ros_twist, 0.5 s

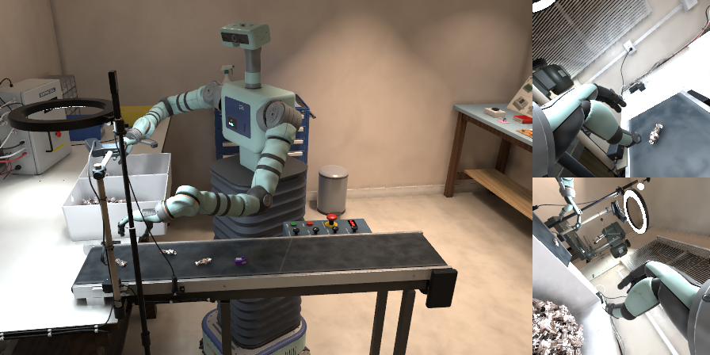R 501 -181 1148, 62 26 -74, 52 57 64, 20, tips 13 17 104, 12 62 105, 5 37 62. L 616 285 1086, 34 -34 -88, -86 27 -44, 48, tips 13 -6 105, 20 -67 105, 5 -66 105. Base. Camera 947 1436 1754, -53 -75 -39, -82 57 1

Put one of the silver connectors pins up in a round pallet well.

right_twist: {linear: {x: 0.000, y: 0.000, z: 0.000}, angular: {x: 0.00, y: 0.00, z: 0.00}}
right_gripper: {position: 0.020}
right_thumb: {thumb_x: 0.000, thumb_y: 0.000, thumb_z: 0.000}
right_index: {index_x: 0.000, index_y: 0.000, index_z: 0.000}
right_middle: {middle_x: 0.000, middle_y: 0.000, middle_z: 0.000}
left_twist: {linear: {x: 0.026, y: 0.038, z: -0.114}, angular: {x: -0.76, y: 0.53, z: 0.61}}
left_gripper: {position: 0.039}
left_thumb: {thumb_x: 0.000, thumb_y: -0.007, thumb_z: 0.000}
left_index: {index_x: 0.000, index_y: 0.004, index_z: 0.000}
left_middle: {middle_x: 0.000, middle_y: 0.004, middle_z: -0.001}
cmd_vel: {linear: {x: 0.000, y: 0.000}, angular: {z: 0.000}}
